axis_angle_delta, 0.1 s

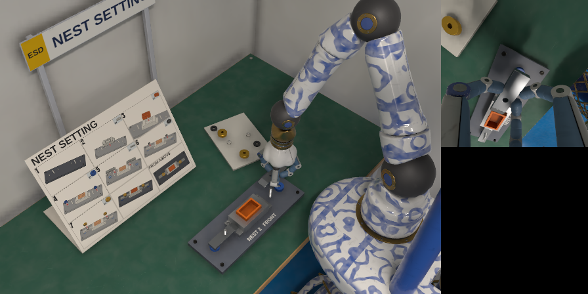R 377 31 79, 2 0 -100, -100 6 -2, 23, tips 0 -27 133, 11 11 131, -12 11 130. Base. Camera -119 784 1214, 45 -48 -75, -73 -68 0

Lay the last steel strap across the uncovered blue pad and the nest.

position: -1.0 0.8 -0.7; rotation: 0.12 0.11 0.99 3.0; gripper: 0.8; thumb: 0.0 1.0 -0.5; index: -0.2 -0.9 -0.4; middle: 0.2 -0.7 -0.4
base: 0.0 0.0 0.0
